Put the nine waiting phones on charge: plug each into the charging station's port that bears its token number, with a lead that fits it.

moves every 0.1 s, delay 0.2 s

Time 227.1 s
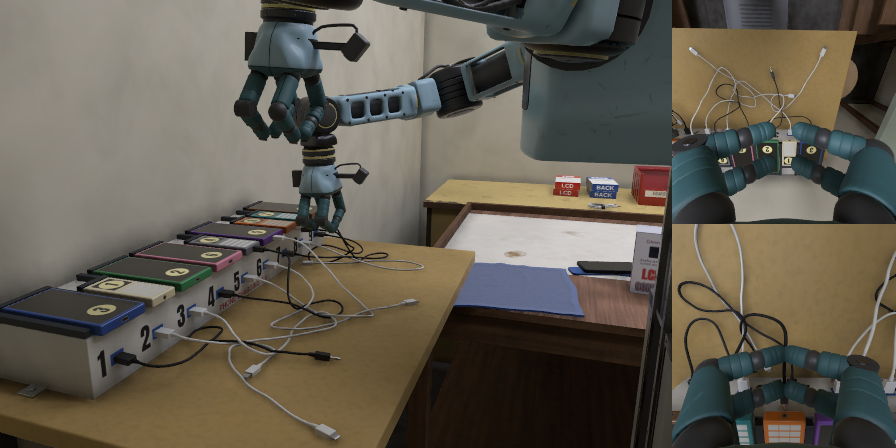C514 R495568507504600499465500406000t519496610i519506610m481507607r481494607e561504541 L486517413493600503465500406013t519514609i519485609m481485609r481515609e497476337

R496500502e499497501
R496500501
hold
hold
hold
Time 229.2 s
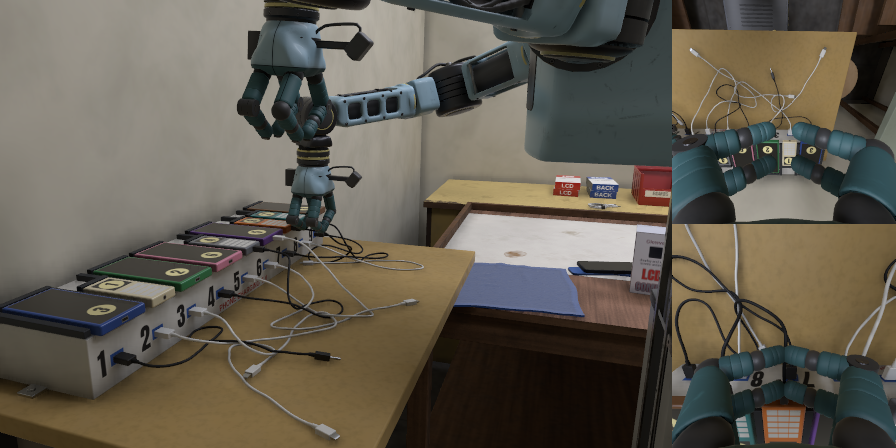C514 R490568509498600501466500406000t519496610i519506610m481506607r481494607e559503540 L487517413493600503465500406013t519514609i519485609m481485609r481515609e497476337

R500500499t500485499i500515499m500515502r500485502 L494541504499461491500
R501500499500500500500t500485500i500518501m500518503r500482503 L494547504500455490500
R502499500t500486501i500515502m500515503r500482503 L494549503502453490500
Rt500493501i500507501m500507502r500491502 L494548503503453491500e503514495
R505496499m500502500r500498500 L494548502505453491500
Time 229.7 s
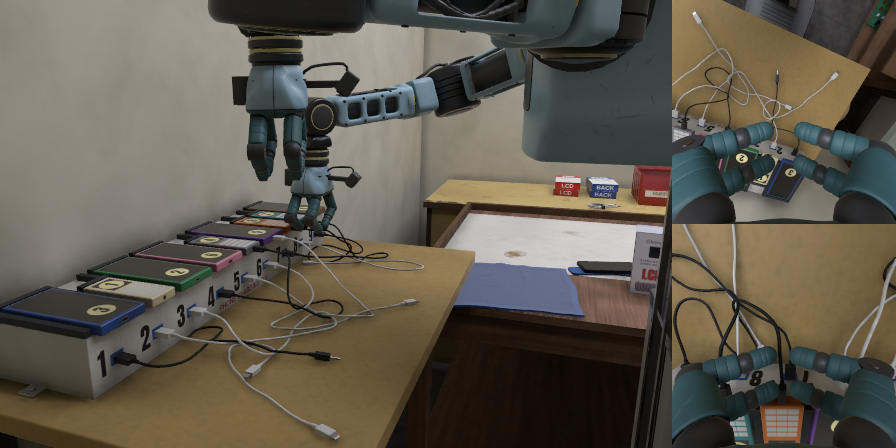C514 R489569508497600501466500406016t519484609i519516608m481516608r481484608e559503540 L485530415503600500507500400017t519516609i519483609m481483609r481517609e495481339

R505492498t500499500 L493548501506453492500
R506487498500500499500 L491549500508453493500
R509478498 L490550500508457494500
R515470499t500505500i500495500m500495500r500505500 L490551499507463496500
R524459499500501500500 L493552500505476498500
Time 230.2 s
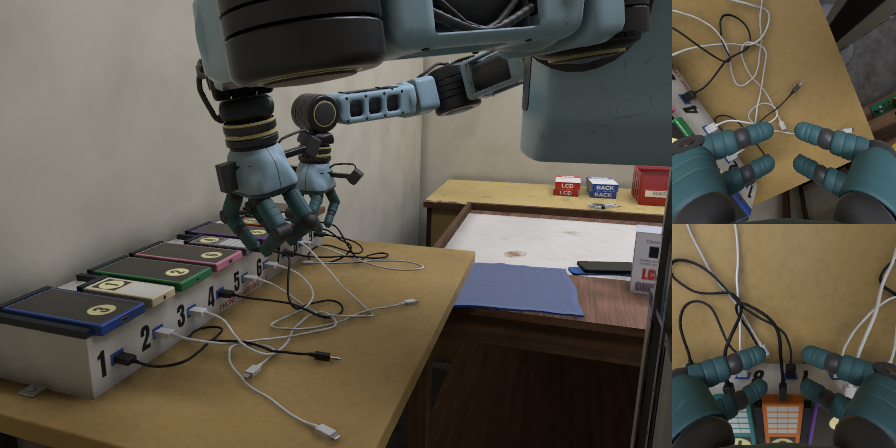C514 R491566508498600501466500406030t519477609i519523609m481523609r481476609e560503541 L482551416513598512570500428017t519516609i519483609m481483609r481517609e497488337

R531451499500501501500t500505500i500495500r500505500 L496553500503487500500
R537445499t500505500i500495500m500495500r500505500 L498550501
R539443500500500501500m500496500r500505500e525476517 L499545501
R541442500501500501500t500503499i500495498m500495498r500504498 L500536500501500501500
R541442499t500501500i500499500m500498500r500502500 L500528500
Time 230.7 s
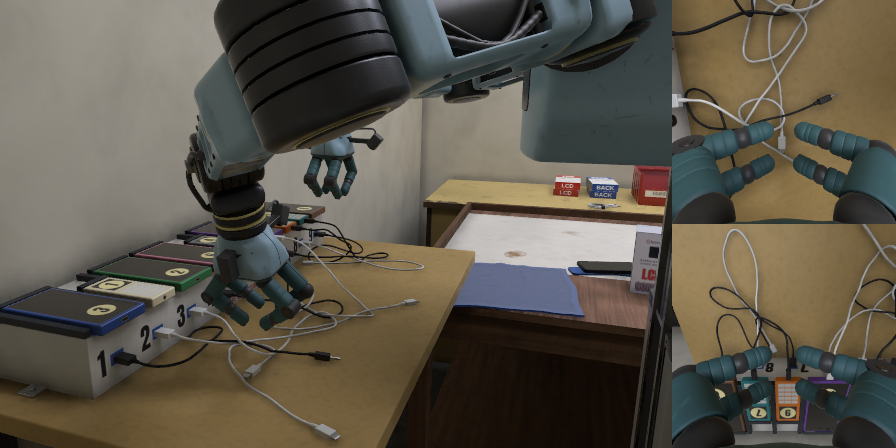C514 R500549507496600501465500406019t519483609i519517609m481518609r481482609e568497547 L478574417512597523590499457017t519516609i519483609m481483609r481517609e499496337

R540444499501501500500t500503499i500495498m500496498r500504498 L503519500501497501500
R536448499500501500500t500500501i500500501m500500501r500500501 L506513499500493501500
R529459500i500501501r500500501 L510507497500486501500
R521471500500500500500 L514503497500480501500
R512484500 L518501497501476500500e507498490
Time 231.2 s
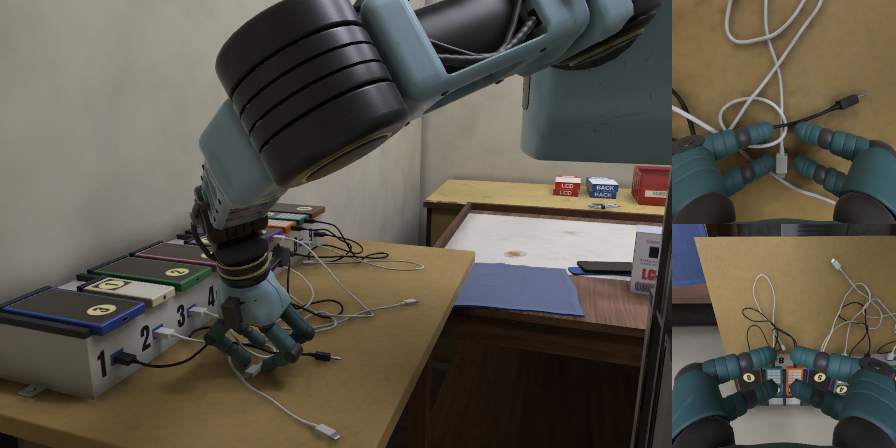C514 R517525507493600503464500407010t519487608i519512608m481513608r481487608e579487553 L479586417511597524591500459017t519516609i519483609m481483609r481517609e499501339

L519500498501475500500
R502498499 L519500499500475500500m500500501
L518499500499477500500r500501501
L513494500498482500500
L508489500497486499500i500501500
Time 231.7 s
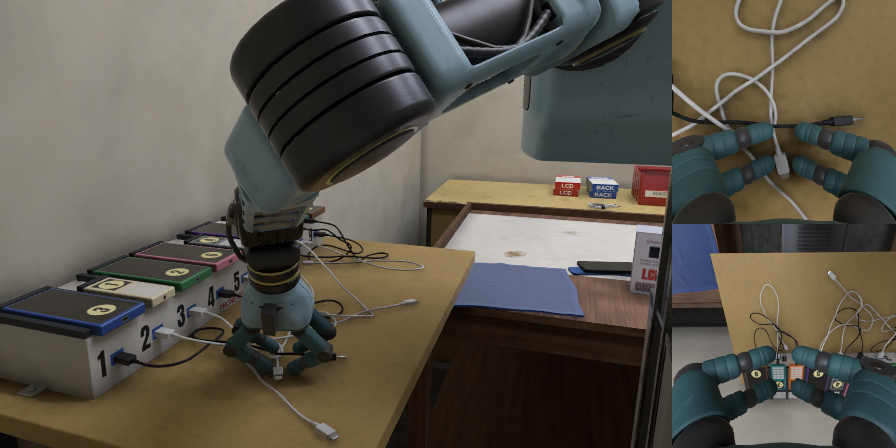C514 R522517507493600503464500407013t519485609i519514609m481514609r481486609e581484553 L485587416502597526600501491017t519516609i519483609m481483608r481516608e502500335

L503485502496483498500t500497498i500505497m500504498r500496498
L501484505496476496500t500495497i500508495m500508495r500492495
L499485507496467495500t500499500i500502499m500502499r500498499
L499488508496460493500t500498499i500504498m500504498r500496498
L499490508496455492500t500502502i500497503m500497503r500503503e492504511
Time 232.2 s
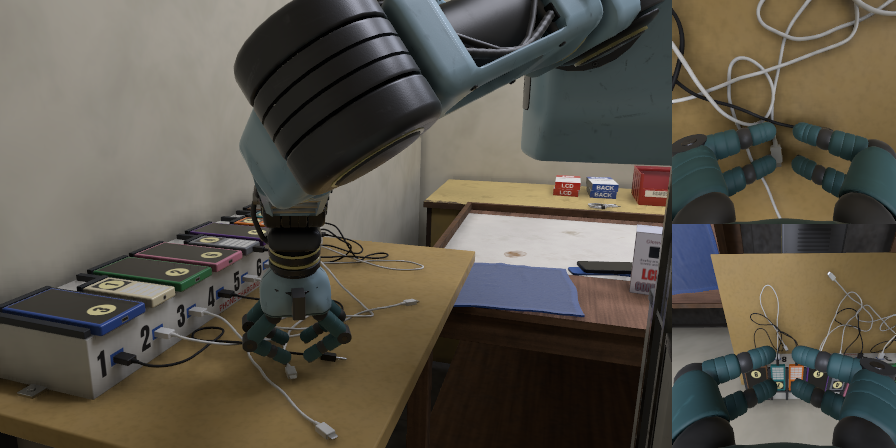C514 R522517507493600503464500407013t519485609i519515609m481514609r481486609e581484553 L488583416497598521598499520011t519514608i519487607m481486608r481514607e502500335

L500491507498454491500e493503511
L501490506499453491500e495502508
L502490505500454491500e497502505
L502491504501458492500
L502493503502464493500
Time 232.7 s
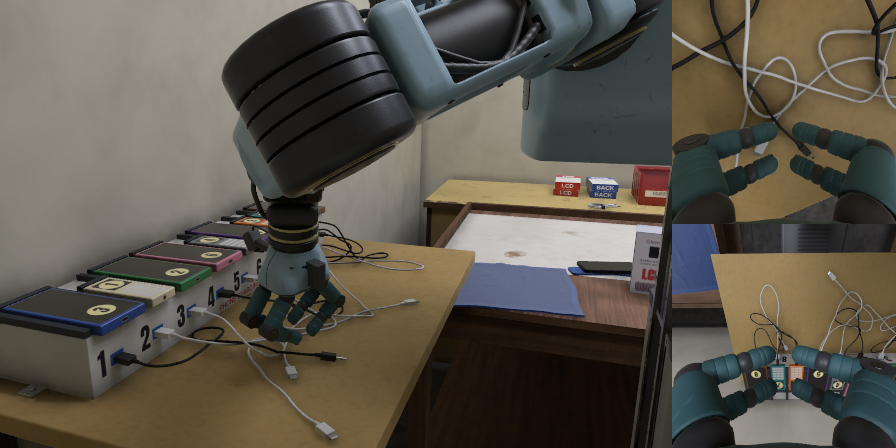C514 R522517507493600503464500407013t519485609i519515609m481514609r481486609e581484553 L488578419498599514565491575012t519515609i519486609m481486609r481514609e499502339

L502495502502476495500
hold
hold
L501500500500499500500
hold
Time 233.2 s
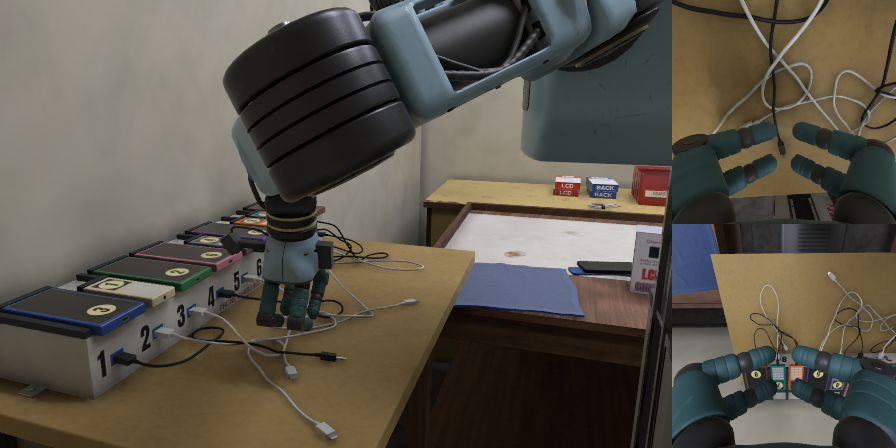C514 R522517507493600503464500407013t519485609i519515609m481514609r481486609e581484553 L488575421500599515523485596013t519515609i519486609m481486609r481515609e500503339

hold
hold
L502504499502500502500
L503510499503499504500
L505518498506498507500
L506523498507498508500
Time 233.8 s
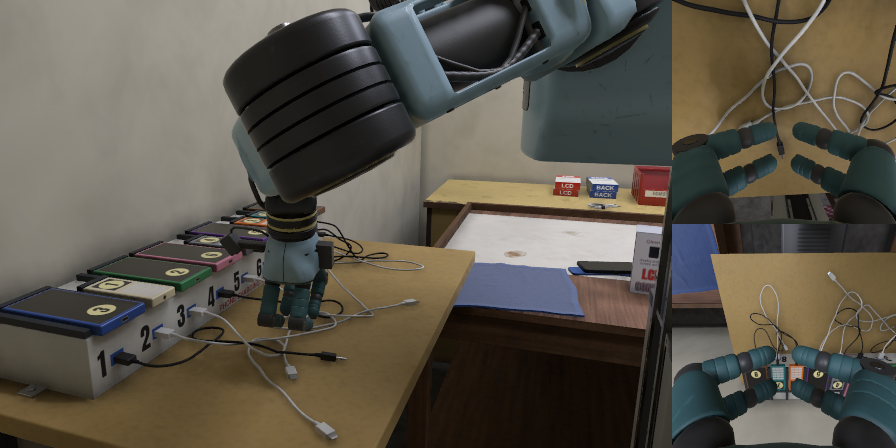C514 R522517507493600502464500407013t519485609i519515609m481514609r481486609e581484553 L488576421500599516522485596013t519515609i519486609m481486609r481515609e500503339

L506523498507499507500
L505520499
L503514499502500503500
L501509500
L500505500
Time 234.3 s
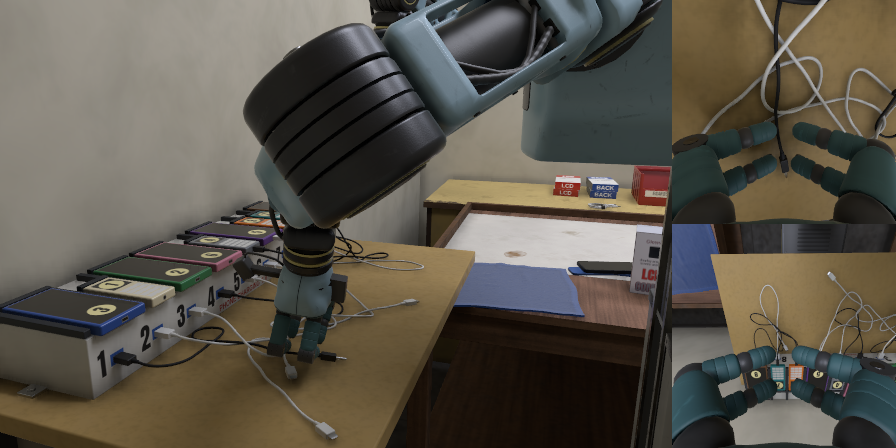C514 R522517507493600503464500407013t519485609i519515609m481514609r481486609e581484553 L490585420491597524522478595013t519515609i519486609m481486609r481515609e504506336

hold
L501501499
Lt500495500i500505500m500504501r500495500
hold
Lt500495500i500505500m500504501r500495500
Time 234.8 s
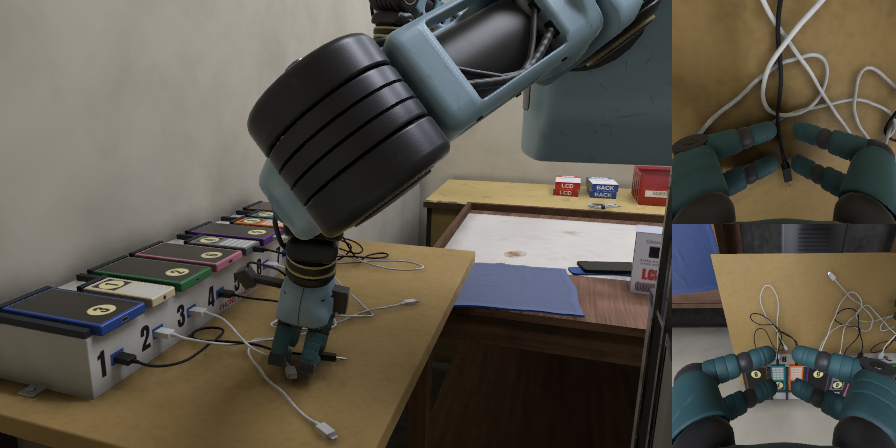C514 R522517507493600503464500407013t519485609i519515609m481514609r481486609e581484553 L490587420490596524522478595013t519515609i519486609m481486608r481514609e504507336

Lt500495500i500505500m500504501r500495500
Lt500495500i500505500m500504500r500495500
Lt500495500i500505500m500499500r500500499
Lt500495500i500505500r500501499
Lt500494499i500506499
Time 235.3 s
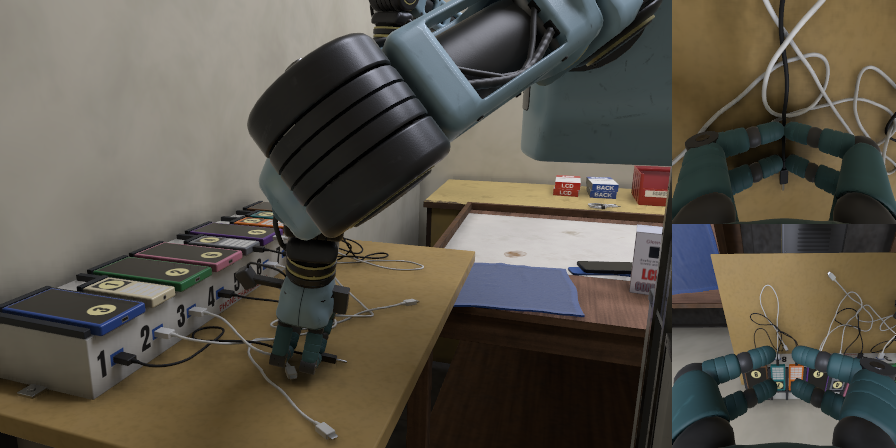C514 R522517507493600503464500407013t519485609i519515609m481514609r481486609e581484553 L490587420490596524522478595000t519507609i519493610m481491609r481509610e504507336

L501501500t500494499
Lt500496497i500506496m500503499r500496498
Lt500493493i500512490m500509495r500490494
Lt500491491i500514488m500511493r500488492
Lr500490493
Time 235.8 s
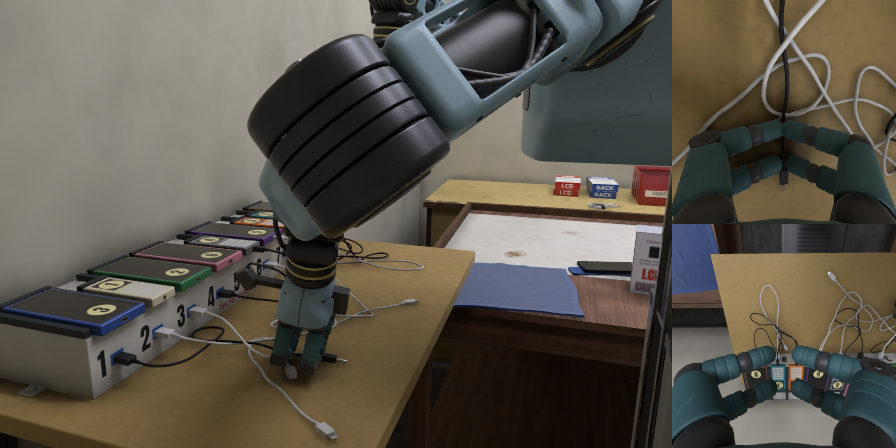C514 R522517507493600503464500407013t519485609i519515609m481514609r481486609e581484553 L490587420490596524522478595000t519505612i519493612m481491608r481509609e504507336

L501497499
L501494499i500514489r500490493
L501487499i500514488m500510493r500490492
L501482500t500493494i500512491m500507495r500493494
L501480500t500495496i500508494m500504498r500496497
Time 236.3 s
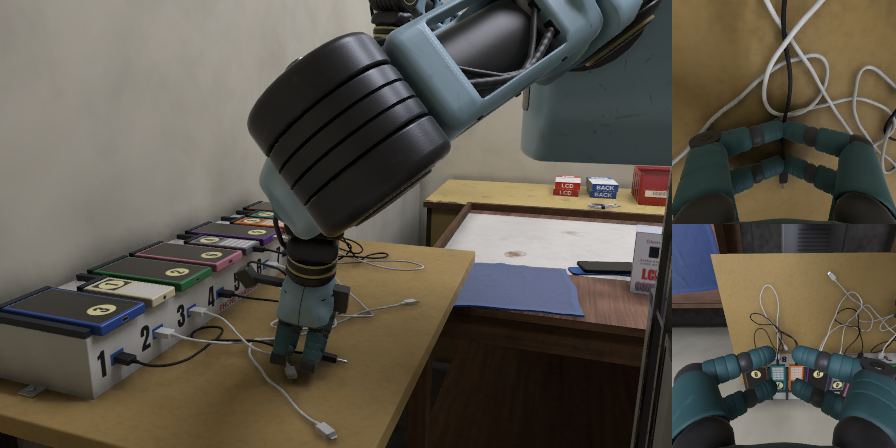C514 R522517507493600502464500407013t519485609i519515609m481514609r481486609e581484553 L490586420490596524522478595000t519505610i519493611m481493608r481507608e504507336

L501482500t500496497i500507495m500502499r500498498
L501489500
Lm500503498
L501498500
hold
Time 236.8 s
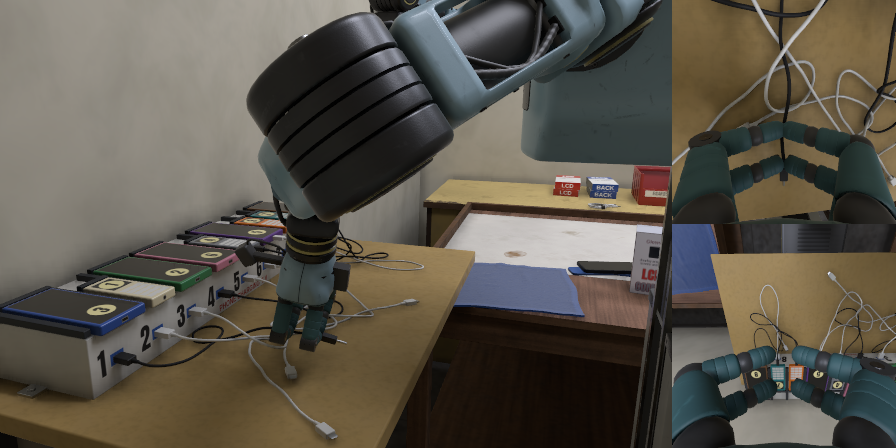C514 R522517507493600503464500407013t519485609i519515609m481514609r481486609e581484553 L490579420489596524522478595000t519505610i519493611m481492608r481508608e504504334

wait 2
L499498499500505500500e497495501
L497497498499512499500
L494494497497524499500
L492492495495535499500
L491491494494543500500
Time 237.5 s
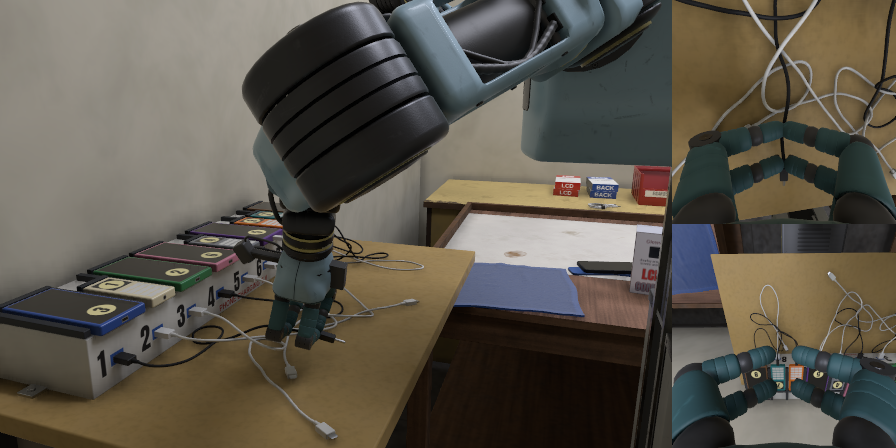C514 R522517507493600503464500407013t519485609i519515609m481514609r481486609e581484553 L489579420492597524530479593000t519505610i519493611m481492608r481508608e503503334

L491490493494546501500
L492489493495548502500
L493489492495548502500
L492489493495549503500e490491510
L490490494495549503500
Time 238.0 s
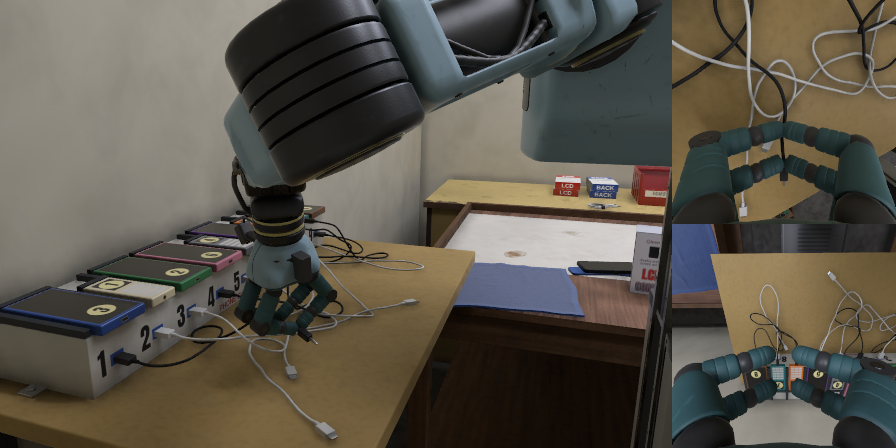C514 R522517507493600503464500407013t519485609i519515609m481514609r481486609e581484553 L486575417504598517580486558000t519505610i519493611m481492608r481508608e501500336

L488490495496549503500
L487490496497549503500
L487489496498550504500
L486489495498550504500
L486490495499550504500
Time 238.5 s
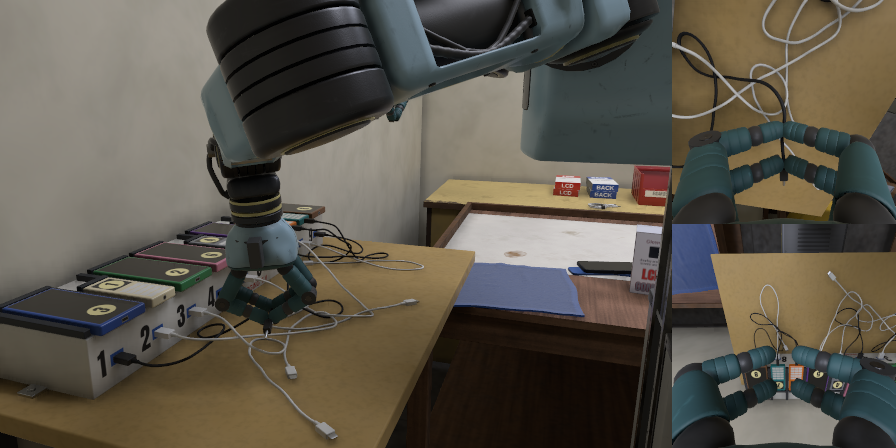C514 R522517507493600503464500407013t519485609i519515609m481514609r481486609e581484553 L481571415509599506599492489000t519505610i519493611m481492608r481508608e497497340

L486491495499549504500e494492507
L487492497500549504500
L487493498500549504500
L488494501500549503500
L488495502500549503500
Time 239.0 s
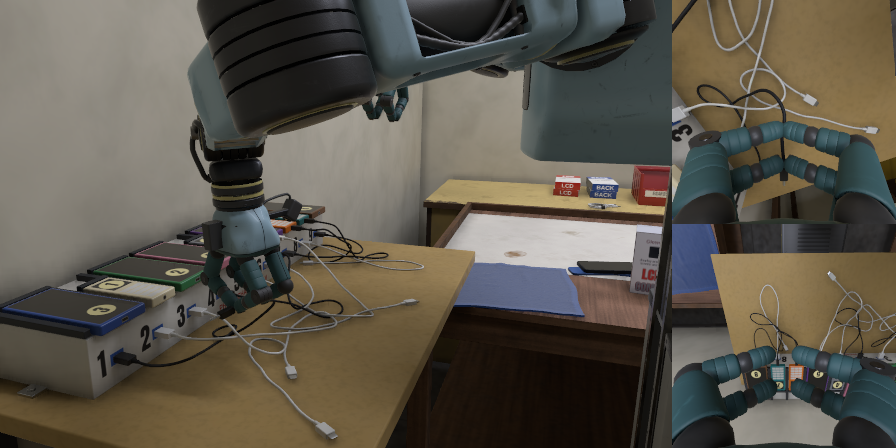C514 R522517507493600503464500407013t519485609i519515609m481514609r481486609e581484553 L474567413505600500566497425000t519505610i519493611m481492608r481508608e495494342

L488495503501550502500
L487497503502549502500
L486500504501546501500e495497508
L486504505501540500500e494499511
L485508506500529499500e493501514
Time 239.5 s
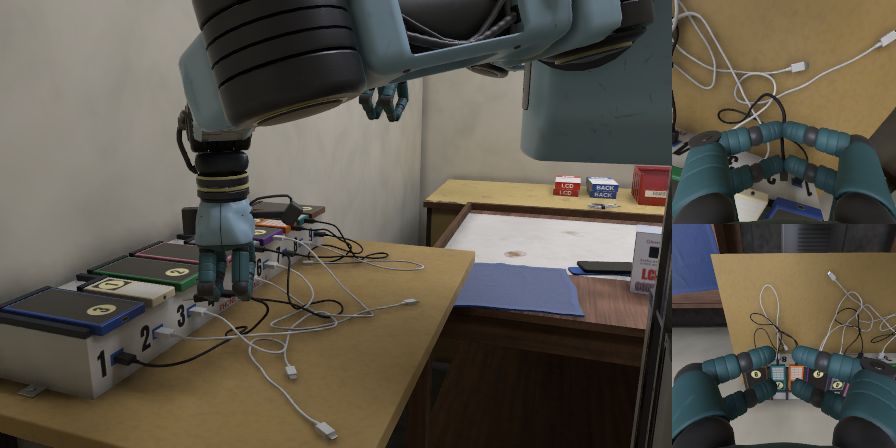C514 R522517507493600503464500407013t519485609i519515609m481514609r481486609e581484553 L468565414501600500498500400000t519505610i519493611m481492608r481508608e494493344

L485510506500518499500
L487508505500509500500
L491505503
hold
L499500500
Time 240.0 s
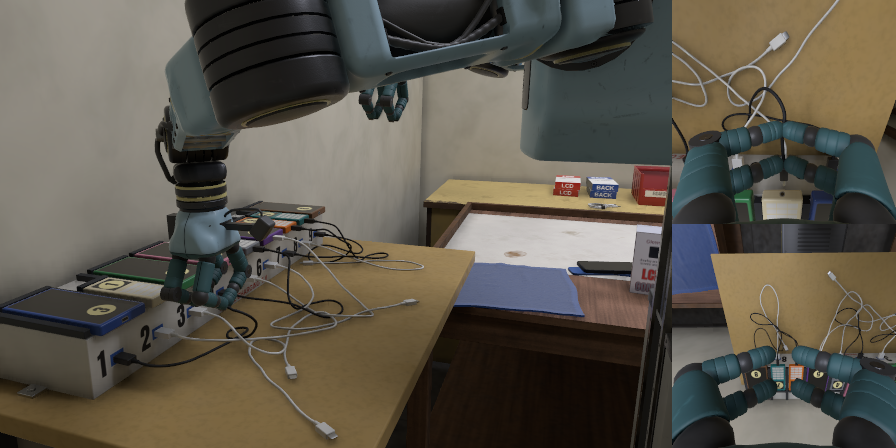C514 R522517507493600503464500407013t519485609i519515609m481514609r481486609e581484553 L462568417502600499464500407000t519505610i519493611m481492608r481508608e491493349

hold
hold
L499500500501500503500
L498501501502501505500
L497501501502501506500
L496500501502500505500
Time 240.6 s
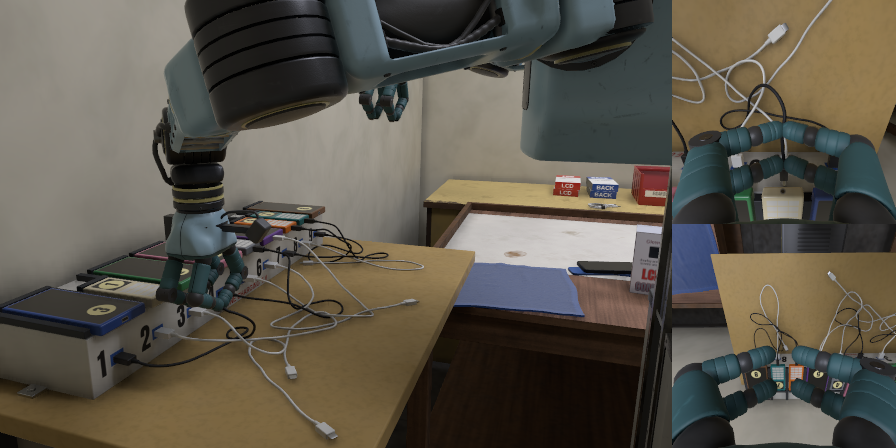C514 R522517507493600502464500407013t519485609i519515609m481514609r481486609e581484553 L461569417500600500464500407000t519505610i519493611m481492608r481508608e491494350

L496500501501500503500
L497499502
hold
L499499501
hold
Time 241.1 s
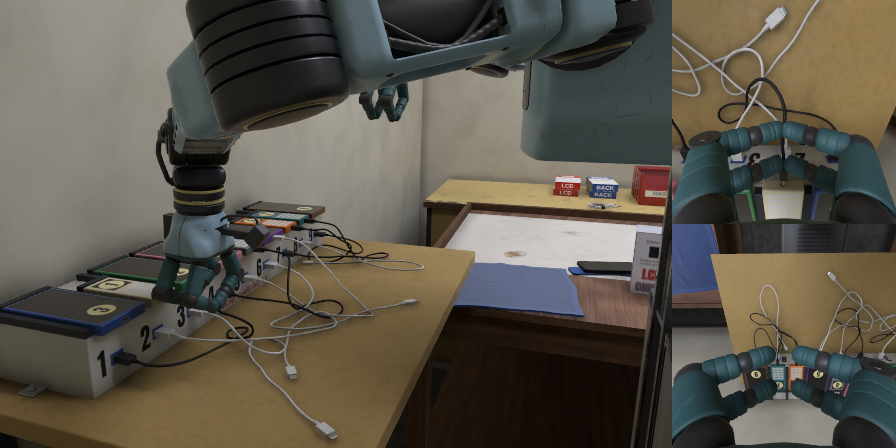C514 R522517507493600503464500407013t519485609i519515609m481514609r481486609e581484553 L459569418495600502463500407000t519505610i519493611m481492608r481508608e491494349

hold
hold
L499500500
L498500501
L496500501
L494499502r500496498
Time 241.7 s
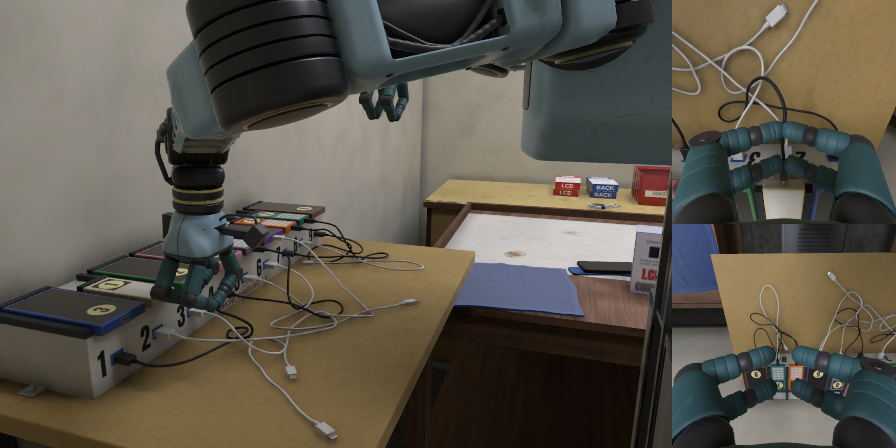C514 R522517507493600503464500407013t519485609i519515609m481514609r481486609e581484553 L458569418495600502463500407000t519505610i519493611m481492608r481508608e491494350

L493499502t500495496i500508494m500504497r500496497
L492499503i500507495m500503498r500497498
L493499503r500496498
L492499503i500508494m500504497r500495497
Lt500494496i500509494m500505497
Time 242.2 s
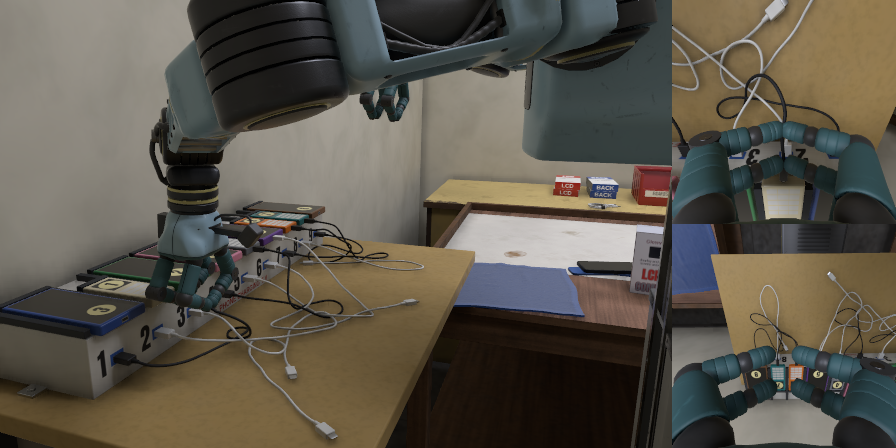C514 R523517507493600503464500407013t519485609i519515609m481514609r481486609e581484553 L457569419495600502463500407000t519505610i519493611m481492608r481508608e490494351

Lt500494495i500509493m500506496r500494496
Li500510493
Lt500493495i500510492m500507495r500493495
Li500511492
R500502501
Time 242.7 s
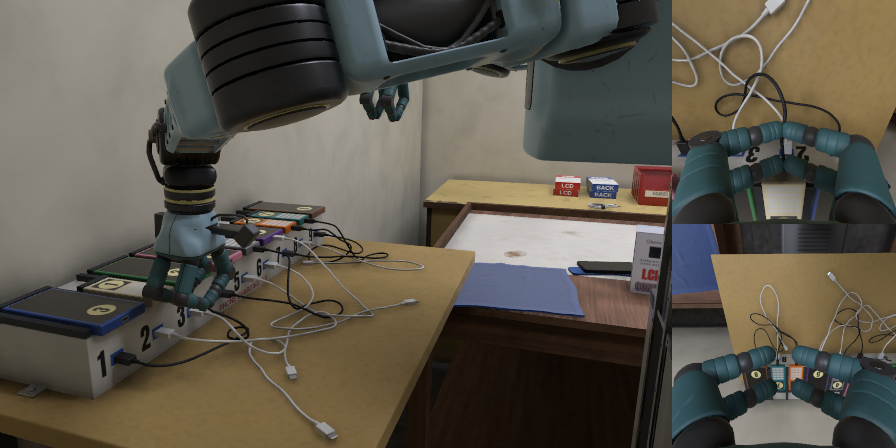C514 R522517507493600503464500407013t519485609i519515609m481514609r481486609e581484553 L456569419495600502463500407000t519505610i519493611m481492608r481508608e490494352

R503512504499498498500 L498499501t500499496i500505494m500502497r500498497
R507525509499497497500 L499499500t500510499i500493498m500492500r500508500
R512542515498494494500 L500499500t500517499i500485499m500485501r500515501
R516556520498493493500 L502499499t500516500i500483500m500485501r500516501
R520564522498491492500 Li500488500m500489501
R522567522498491492500 L505499498m500495500r500505500
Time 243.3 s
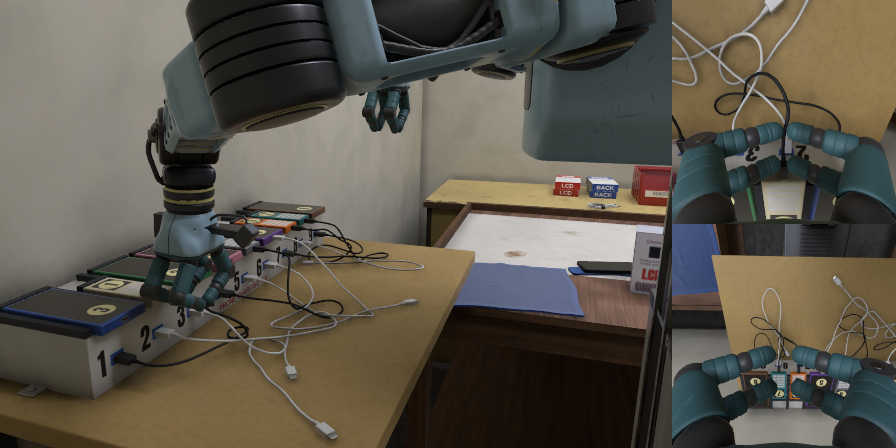C514 R524525509497600501467500405013t519485609i519515609m481514609r481486609e585487554 L455569420495600502463500407008t519513609i519489609m481487608r481513608e490494352

R522567522498491492500 Lm500499500r500501500
R519567522499491492500 L503498499500500499500
R514565518500493493500e502512498 L503493499
R508563513500495496500e497512498 L504487498500500498500
R504559506 L509478497
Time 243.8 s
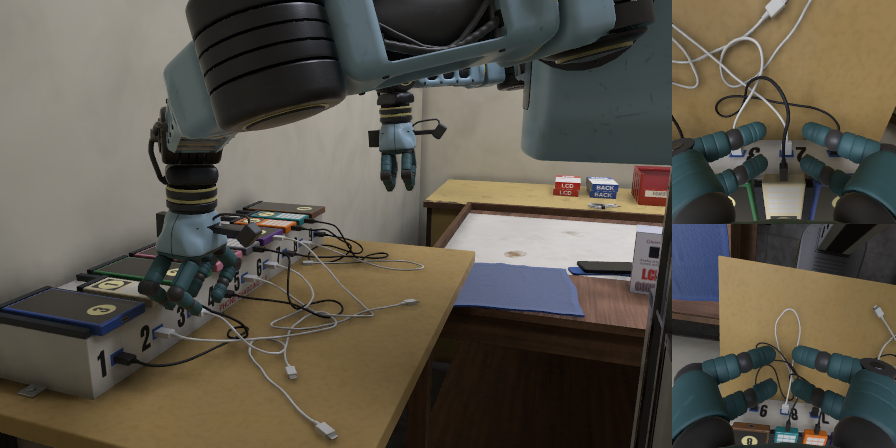C514 R532554519509600497480499402013t519485609i519515609m481514609r481486609e595492554 L456569419495600502463500407030t519523609i519477609m481477609r481524609e490494351

R501554503 L514469496t500495500i500505500m500505500r500495500
R500546500 L523458495
R499537500 L530450495t500495500i500505500m500505500r500495500e506480483
R500528499 L535444494500500500500t500495500i500505500m500505500r500495500e507478483
R500520499t500505500i500495500m500495500r500505500 L537442493500500501500t500499499i500502499m500502499r500498499e508479484
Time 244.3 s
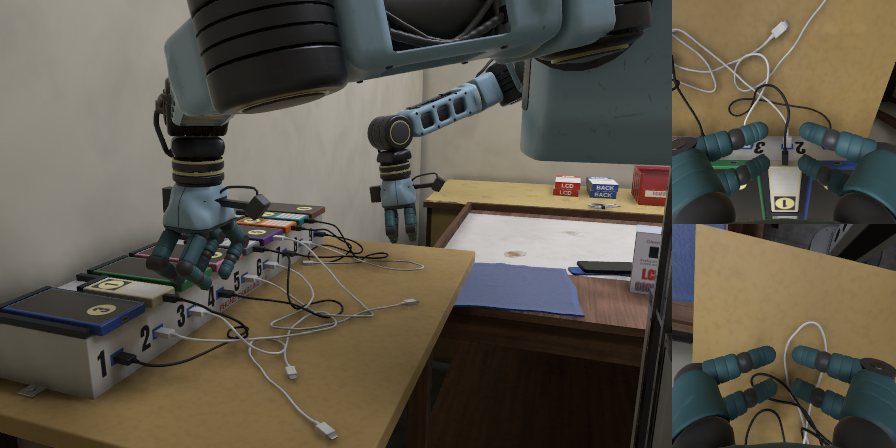C514 R534581523514599497485500401013t519485609i519515609m481514609r481486609e592500552 L462557418496600502463501407022t519519609i519481609m481481609r481520609e492489345

R500512499 L538441493t500495497i500508495m500508495r500492495e508480484
R500506499t500505500i500495500m500495500r500505500 L538441493500499501500t500498499i500503498m500503498r500497498e508479488
Rt500505500i500495500m500495501r500505501 L537443494t500495498i500507496m500507496r500493496
R500503500t500505500i500495500m500496501r500504501 L534447494t500500501i500500501m500500501r500500501
R500502500500500499500t500505500i500495500m500496501r500504501 L527458496t500497499i500504499m500504499r500496499
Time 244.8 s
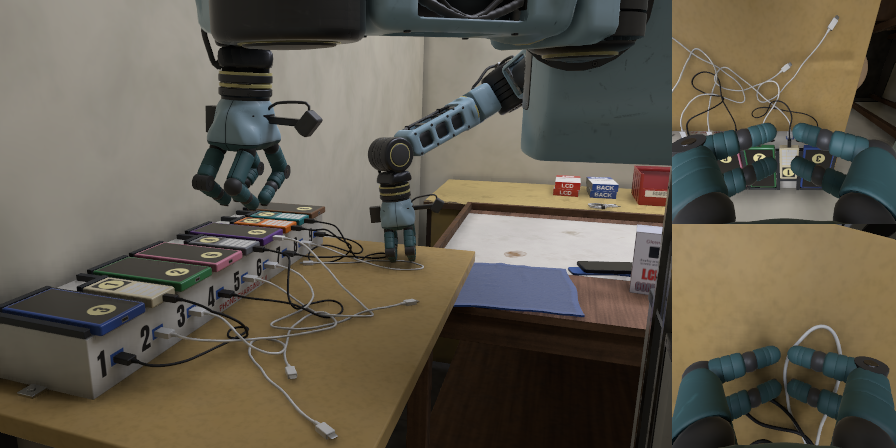C514 R534587522513599498485500401003t519491609i519510609m481509608r481491608e591502552 L477532415493600503464500407011t519514607i519487606m481487606r481513606e496480338

R501503500t500502498i500497498m500498499r500502499 L519470497499500500500t500502503i500497504m500497504r500503504
R502503500t500506494i500490492m500491494r500509494 L511484499t500502502m500497503r500503503
R504503499500501499500t500511490i500484485m500485488r500515488
R511501498500503499500t500513487i500481480m500482483r500518483 L502498500500500499500
R519500496500506499500t500513489i500482482m500482484r500518484
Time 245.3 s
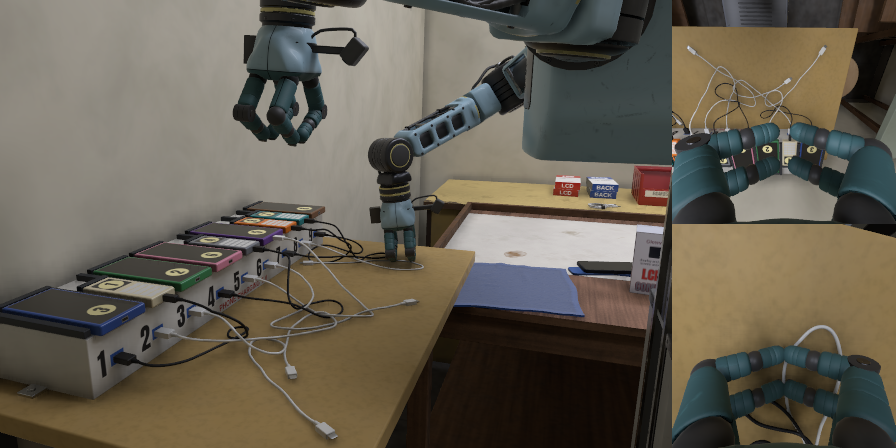C514 R534588522513599498485500401000t519494609i519506609m481506607r481494607e591502552 L486517413492600503464500407010t519513609i519488608m481488608r481513608e497476337

R526499494500507500500i500482482
R529498493500508500500t500512490
R530497493500509500500
R528497493499509499500
R524497494499507499500t500507493i500487488m500488488r500512488
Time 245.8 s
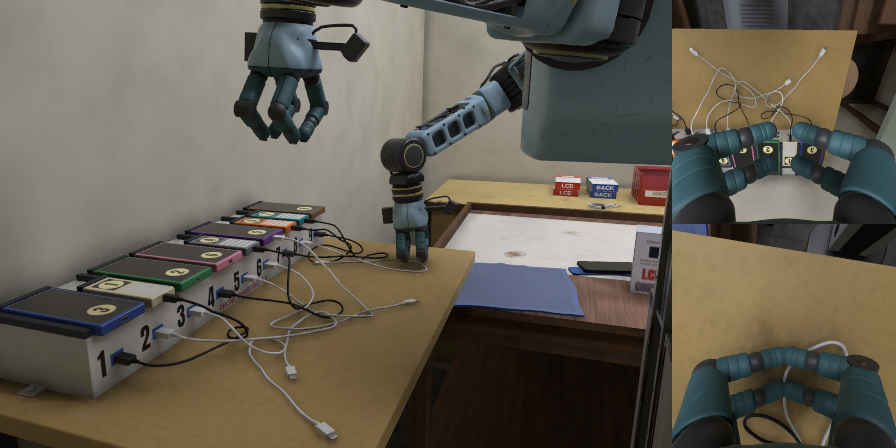C514 R541588521513599497478500403000t519496607i519505608m481505607r481495607e596500552 L486517413493600503464500407013t519515609i519486609m481486609r481514609e497476337

R518498496500505499500t500497499i500499497m500499497r500501497
R511500497t500491502i500508501m500508501r500492501
Rt500491502i500509502m500510502r500490502
R502501499i500508502m500508502r500492502
R500500500
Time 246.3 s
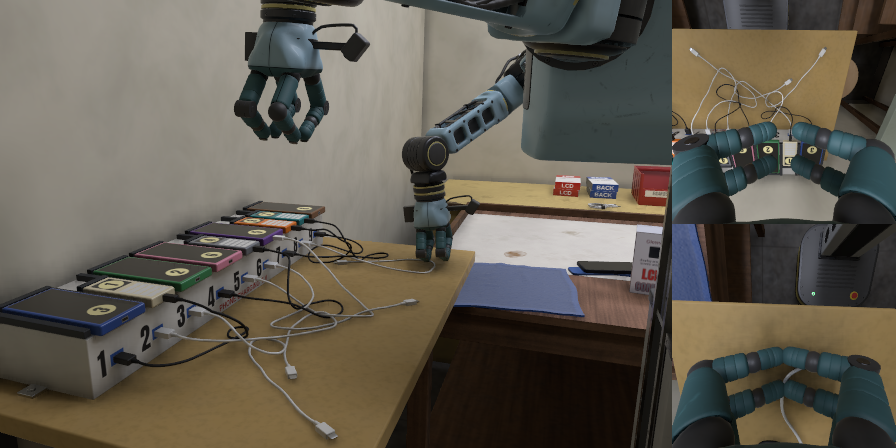C514 R551587518513599496468500405000t519492607i519506607m481507607r481493607e603497553 L486517413493600503464500407013t519515609i519486609m481486609r481514609e497476337

R496496500500499500500
R490492501500497500500
R479489504500493500500
R470489506500490500500
R465491507500489500500
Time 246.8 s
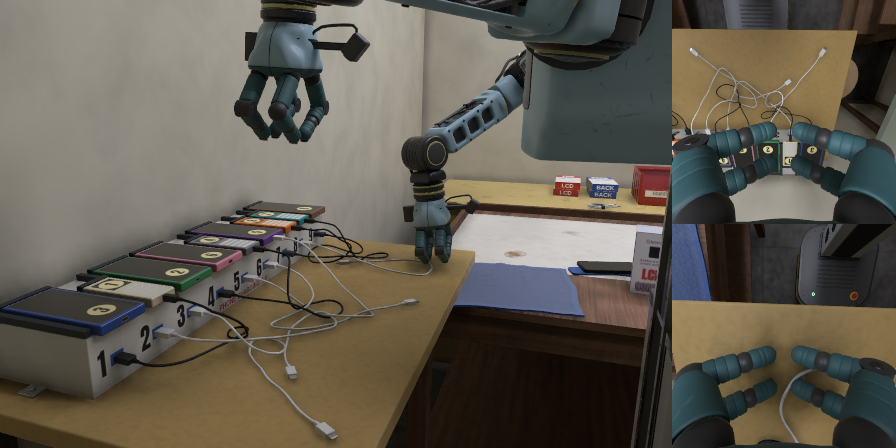C514 R550586519513599496469500405012t519486609i519514609m481514609r481486609e602497553 L486517413493600503464500407013t519515609i519486609m481486609r481514609e497476337

R467493507500489500500
R477496505500492501500
R488498502
hold
R500499500
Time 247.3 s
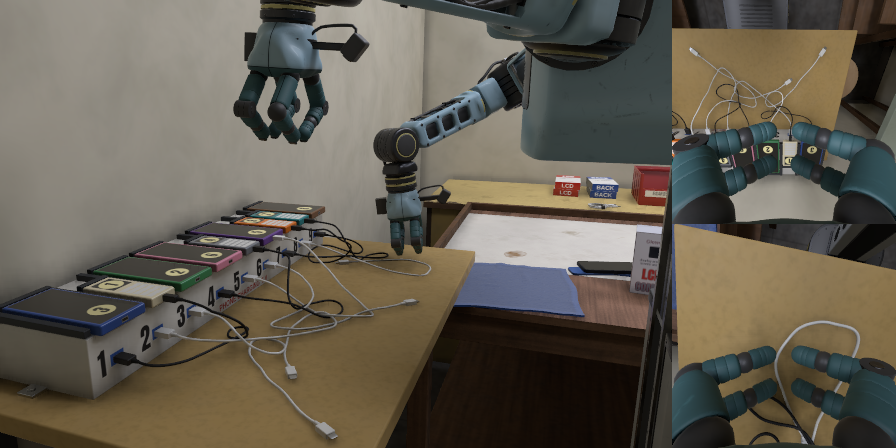C514 R536583522514599497484500401012t519486609i519514609m481515609r481485609e593500552 L486517413493600503464500407013t519515609i519486609m481486609r481514609e497476337

hold
hold
hold
R501504502
R501508504500501500500
R501512505
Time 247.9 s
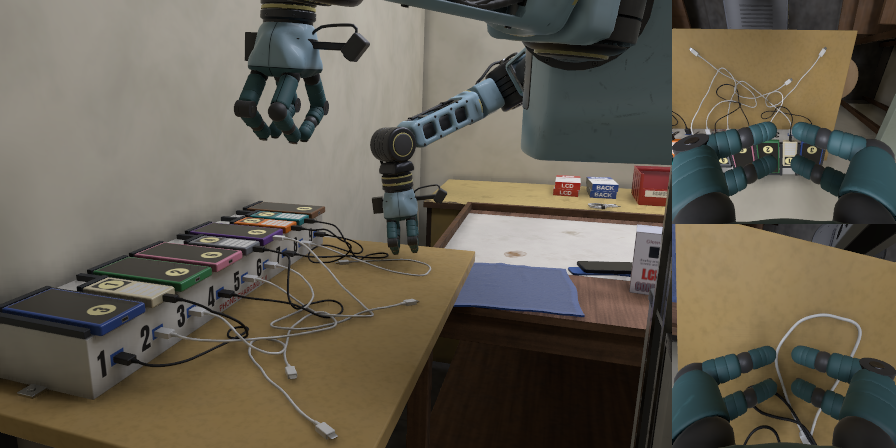C514 R535583522513599498485500401012t519486609i519514609m481515609r481485609e593500552 L486517413493600503464500407013t519515609i519486609m481486609r481514609e497476337

R501513504500502500500t500505500i500495500m500495500r500505500
R501511502
R501507501t500505500i500495500m500495500r500505500
R501503500t500505500i500495500m500495500r500505500
Rt500505500i500495500m500496501r500504501
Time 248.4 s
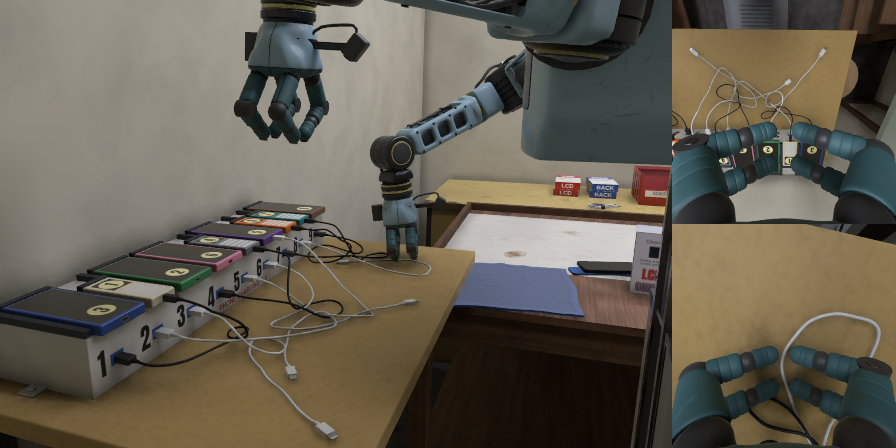C514 R535587524514599497483500402006t519489609i519511609m481512609r481488609e593502552 L486517413493600503464500407013t519515609i519486609m481486609r481514609e497476337

R501503499t500504500i500495500m500496501r500504501
Rt500505500i500495500m500496501r500504501
Rt500506499i500494499m500496501r500504501
R503503500i500494499m500496501r500504501
R506503499t500505498m500495500r500505500
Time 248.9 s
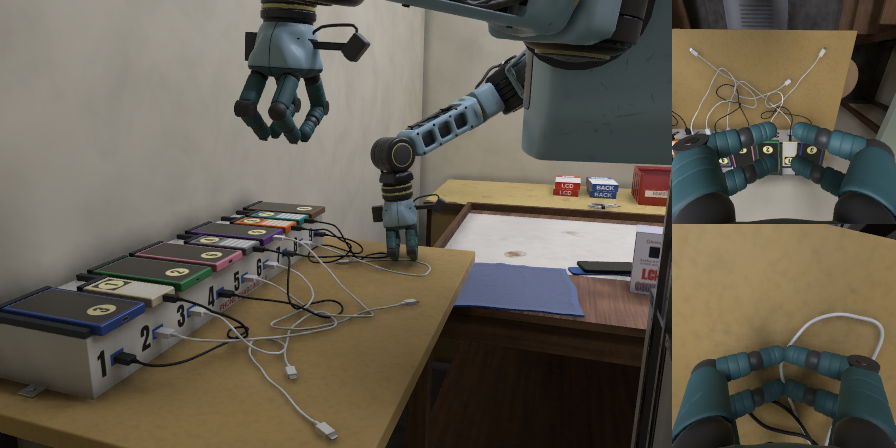C514 R535587524513599498483500402000t519494610i519507611m481506608r481494608e593502552 L486517413493600503464500407013t519515609i519486609m481486609r481514609e497476337

R510503497500501499500i500493497m500495500r500505500
R515502496500503499500r500505500
R519502495t500504496i500494495m500497498r500503498
R521501495500503499500t500509492i500487489m500491492r500509492
R521501495500504498500t500513487i500481481m500484485r500516485
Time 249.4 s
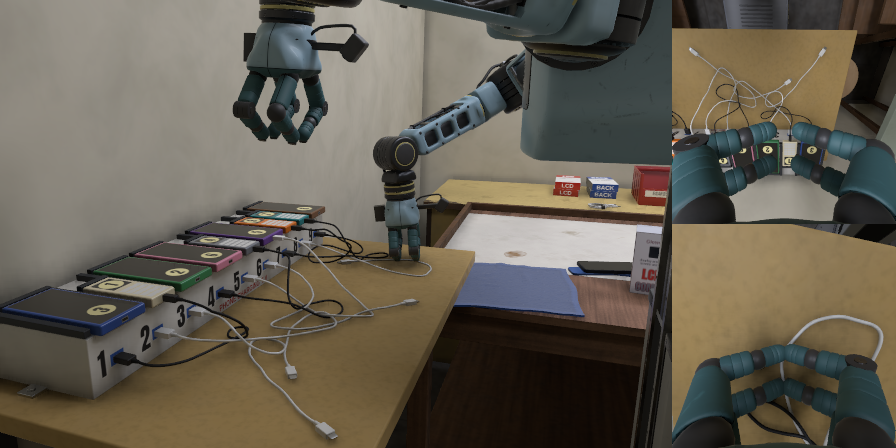C514 R537587523512599498481500402000t519495612i519507613m481506610r481494610e594501552 L486517413494600503464500407013t519515609i519486609m481486609r481514609e497476337

R520499494500504499500t500516484i500477475m500480479r500520479
R521499493499505499500
R523498492499505500500t500515486
R525499490500506500500
R527499489500506500500
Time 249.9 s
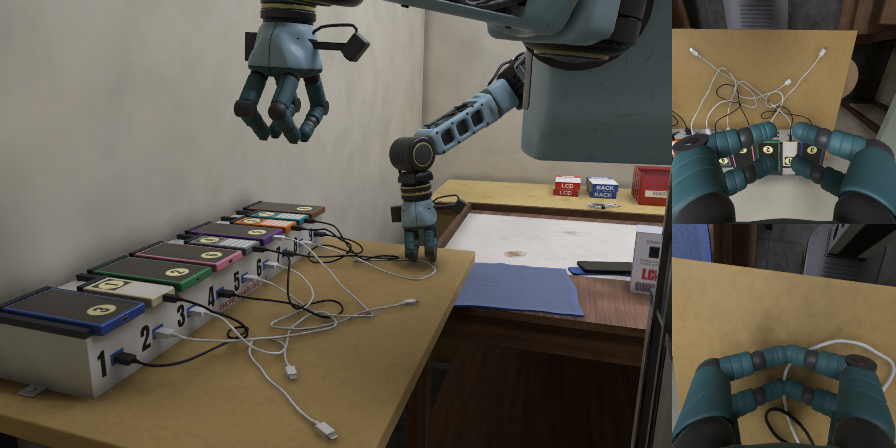C514 R545587521513599497476500403000t519497609i519506611m481505609r481495609e600499553 L486517414493600503464500407013t519515609i519486609m481486609r481514609e497476337

R527499489500507499500
R524499490500506499500
R520499491500505499500i500478476m500481480r500519480
R512500494t500509491i500484483m500486486r500514486
R506501497t500498497i500497493m500499495r500501495
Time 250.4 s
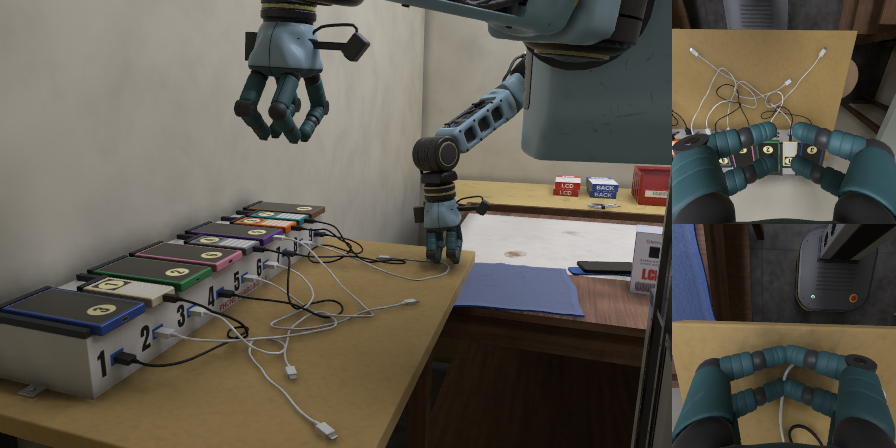C514 R556587517513599496467500406000t519497609i519506611m481505609r481495609e607496553 L486517413493600503464500407013t519515609i519486609m481486609r481514609e497476337

Rt500490500i500507498m500508500r500492500
R501501500t500490500i500509499m500510500r500490500
R501498500
R500493500m500505501r500496501
R495487501500499501500
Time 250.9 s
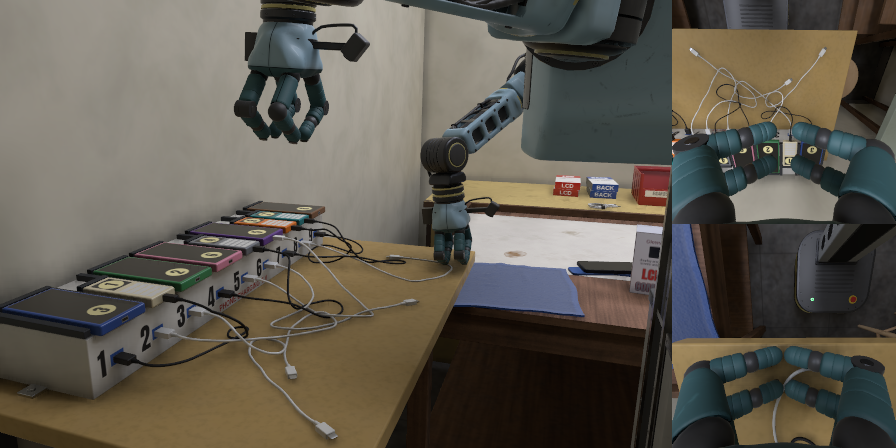C514 R559587515513599495465500406005t519489609i519510609m481510608r481490608e608495553 L486517413493600503464500407013t519515609i519486609m481486609r481514609e497476337

R488482503500497502500
R477482505501495503500
R467484508501493505500
R461486509501492505500
R460487511502491506500
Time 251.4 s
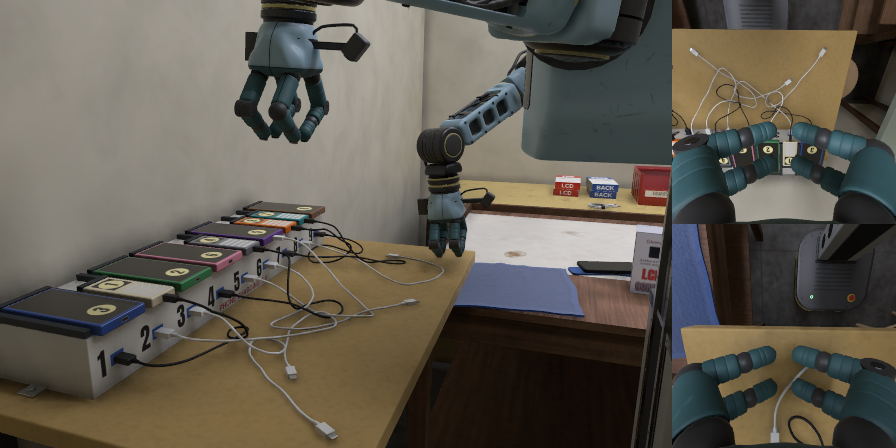C514 R555582516512599496467500406013t519486609i519515609m481515609r481486609e608493553 L487517413493600503464500407013t519515609i519486609m481486609r481514609e497476337

R463488509502492505500e480504501
R469489508501493505500
R479493505501495504500
R490496503
hold
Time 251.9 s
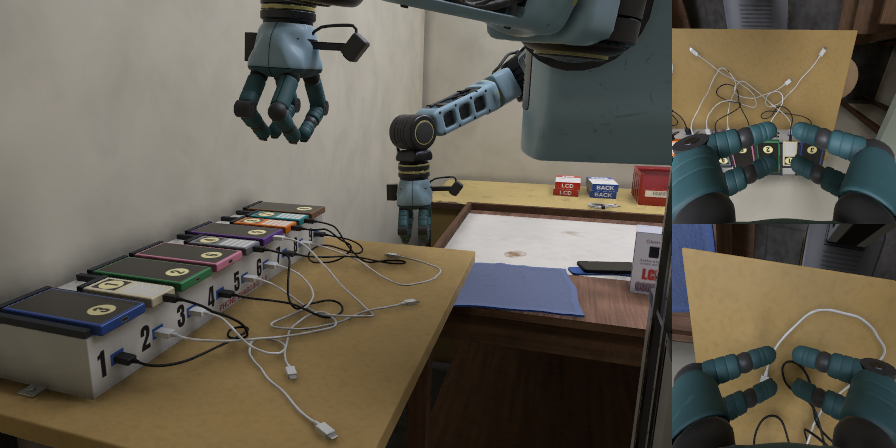C514 R539577521505600499479500402013t519486609i519515609m481515609r481486609e601496553 L486517413493600503464500407013t519515609i519486609m481486609r481514609e497476337

R500499500
hold
hold
hold
R501502503500506500500
